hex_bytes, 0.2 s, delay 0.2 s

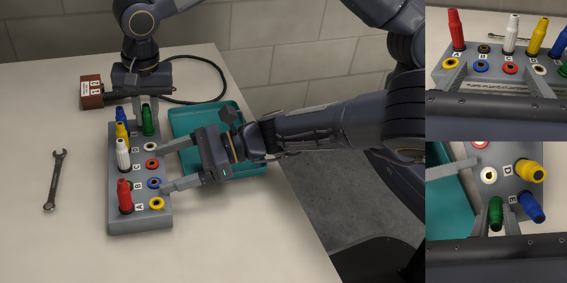R -124 505 644, 0 100 0, -100 0 -5, 21. L -79 531 526, -95 27 -18, -18 0 98, 90. Camera 585, 1 66 75, 100 -2 0

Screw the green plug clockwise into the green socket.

7FE8018047FE7FFD16FFF8008018008008008002E9
